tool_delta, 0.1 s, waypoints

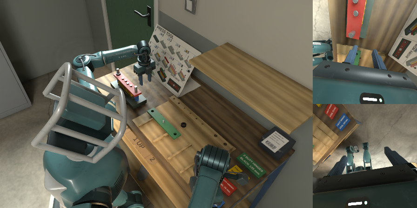R 137 718 322, 0 100 0, 14 0 -99, 110. L -59 888 1061, 1 100 0, 81 -1 59, 44. Base. Camera 1055, 0 71 70, 100 0 0

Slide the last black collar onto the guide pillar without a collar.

R500500500 L452510511501500500500 B500500500
